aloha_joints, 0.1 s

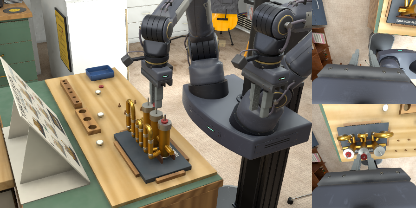R joints -58 47 -22 73 1 76 41, 423 115 1051, 0 0 -100, 0 -100 0, 19. L joints -27 -20 -31 106 -30 91 -3, 267 377 1124, -1 0 -100, 0 -100 0, 29. Torso joints 513. Base. Camera 856 996 1583, -39 -79 -48, -90 44 1
[-0.477, -0.357, -0.539, 1.848, -0.531, 1.591, -0.049, 0.26, -1.009, 0.824, -0.376, 1.266, 0.010, 1.324, 0.708, 0.17, 0.513, 0.000, 0.000, 0.000]

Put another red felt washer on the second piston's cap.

[-0.477, -0.357, -0.539, 1.848, -0.531, 1.591, -0.049, 0.26, -1.008, 0.826, -0.376, 1.271, 0.010, 1.317, 0.708, 0.15, 0.513, 0.000, 0.000, 0.000]
